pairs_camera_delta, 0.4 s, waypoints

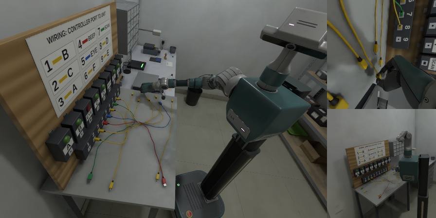R -168 -145 1278, -45 3 89, -87 21 -44, 2, tips 15 33 124, 16 56 125, 6 44 68, -9 40 60, -21 40 55. Base. Camera 1562, 15 -75 -65

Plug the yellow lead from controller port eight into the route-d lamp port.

position x=-16 y=+6 z=-82 rotation rx=+2.8 ry=-2.7 rz=-7.5 grip=-2 thumb thumb_x=+2 thumb_y=+13 thumb_z=-4 index index_x=+3 index_y=-13 index_z=-5 middle middle_x=+0 middle_y=+0 middle_z=-4 ring ring_x=+0 ring_y=+1 ring_z=-3 little little_x=+0 little_y=+1 little_z=-3 | base forward=+0 left=+0 turn_left=+0.0
